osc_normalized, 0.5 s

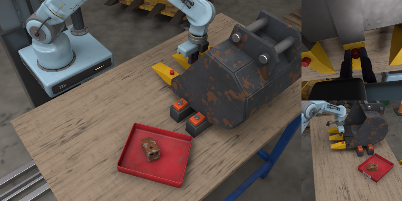R 522 367 90, 0 0 -100, 0 -100 0, 14. Camera 1068 -290 803, -51 42 -75, 63 77 0

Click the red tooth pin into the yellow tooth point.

[0.003, 0.000, 0.006, 0.003, -0.008, 0.002, 0.18]
